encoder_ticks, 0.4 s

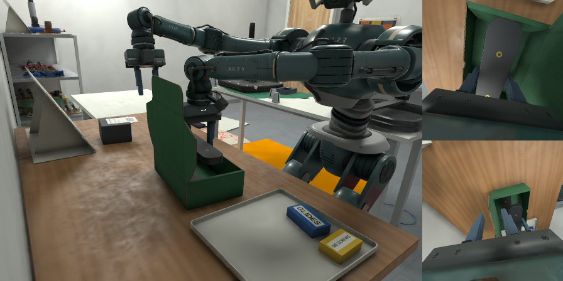R joints 96 21 -81 43 -80 95 -66, 625 -178 240, 0 26 -97, -100 0 0, 37. L joints 90 7 -96 63 94 -85 146, 542 10 117, -2 -1 -100, 100 1 -2, 55. Torso joints 358. Base. Camera 859 675 399, -44 -83 -34, -89 46 3
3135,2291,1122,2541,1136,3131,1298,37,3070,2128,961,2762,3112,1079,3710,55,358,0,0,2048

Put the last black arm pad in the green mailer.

3135,2291,1122,2541,1136,3131,1298,37,3067,2099,965,2728,3108,1080,3705,45,358,0,0,2048
